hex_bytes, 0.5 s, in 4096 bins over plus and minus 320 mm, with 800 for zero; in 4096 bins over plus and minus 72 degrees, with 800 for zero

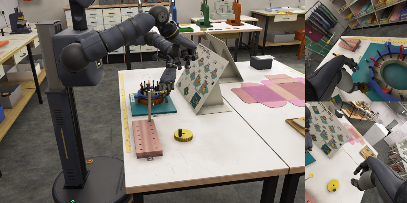R 108 311 1008, 0 100 0, 92 0 39, 4, tips 15 33 125, 16 61 125, 6 43 74, -10 40 66, -21 39 59. L 48 551 1301, 0 100 0, 38 0 93, 37, tips 8 -19 124, 24 -71 125, 6 -71 125, -10 -40 66, -21 -40 59. Base. Camera 629, -1 41 91, 100 3 0

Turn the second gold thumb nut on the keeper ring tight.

800800800800800800F4780080080080080080080080080080080080080080080084E890804800800800A698288007FE800800800800800800800800800800800800800800800
